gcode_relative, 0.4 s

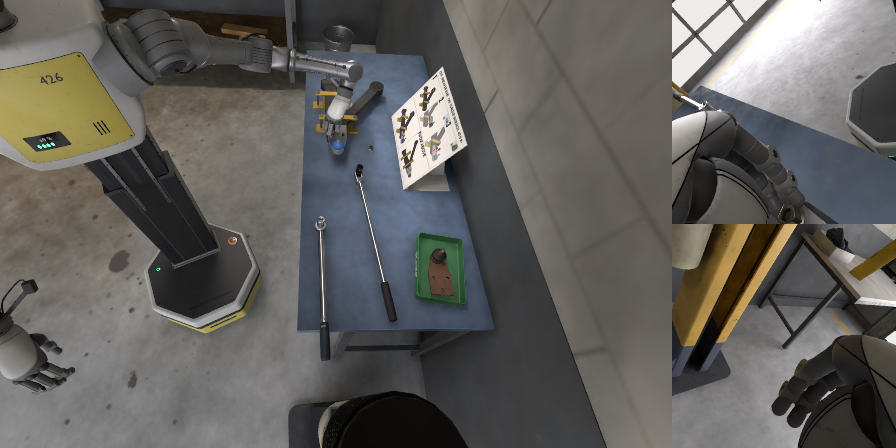R 485 -225 194, 0 0 -100, 99 17 0, 43, tips 14 21 134, 25 81 135, 7 80 136, -11 81 131. L -14 727 96, 0 0 -100, -63 78 0, 11, tips 16 -36 134, 26 -62 135, 7 -65 135, -11 -47 60. Base. Camera 826 250 1025, -42 28 -87, 45 89 7

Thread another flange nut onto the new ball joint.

T1 G91 G1 X0.3 Y0.2 Z-0.1 A0.0 B0.0 C0.0 S43.2
T2 G91 G1 X-0.1 Y-0.7 Z-0.1 A-0.1 B0.3 C27.3 S14.4
T2 M100 (thumb) -0.4 3.2 -0.5
T2 M100 (index) 0.4 -4.4 0.3
T2 M100 (middle) 0.0 -4.0 0.3
